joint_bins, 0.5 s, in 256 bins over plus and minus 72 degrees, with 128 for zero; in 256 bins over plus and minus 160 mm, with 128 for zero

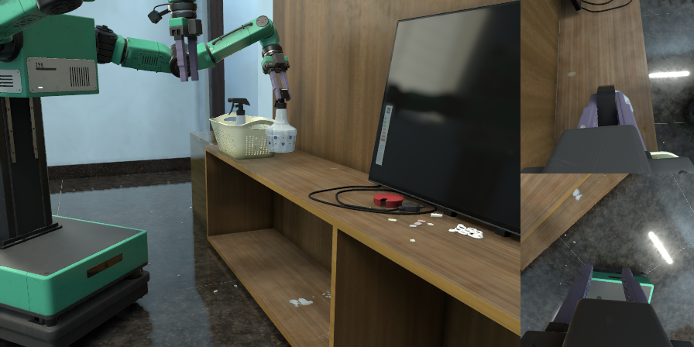R joints 110 2 -86 80 106 -95 79, 454 91 713, 6 3 -100, 2 -100 -3, 40. L joints 67 48 -15 49 65 -101 -57, 558 470 648, 39 -37 -84, -68 -73 1, 21. Torso joints 385. Camera 1111 -939 719, -40 89 -21, 91 41 0

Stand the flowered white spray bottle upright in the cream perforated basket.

129 129 126 133 106 148 126 127 143 133 130 145 120 112 161 0 128
